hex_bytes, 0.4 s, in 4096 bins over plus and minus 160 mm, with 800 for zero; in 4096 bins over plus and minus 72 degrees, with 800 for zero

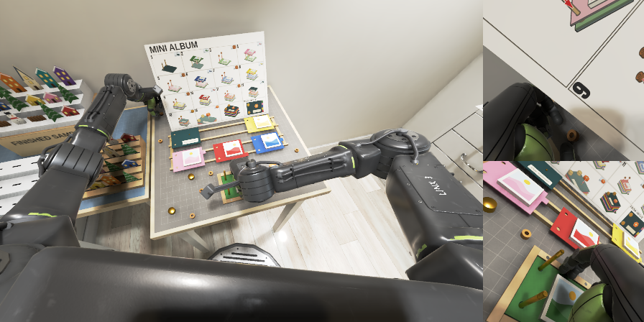R -9 525 261, 0 100 1, -25 -1 97, 73, tips 15 3 125, 24 90 126, 7 91 125, -10 43 56, -22 41 51. L -357 527 603, -1 100 0, -5 0 -100, 13, tips 17 -27 106, 18 -67 108, 6 -43 74, -10 -40 66, -21 -39 60. Base. Head 5 57. Camera 546, 0 84 55, 100 0 0

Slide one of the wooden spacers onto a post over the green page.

7F08245B68028027F23A580080E8018008008008008008008047E18348037F2838800800800800800800DE1800800800800800800800800800800800800800800800800800800800800
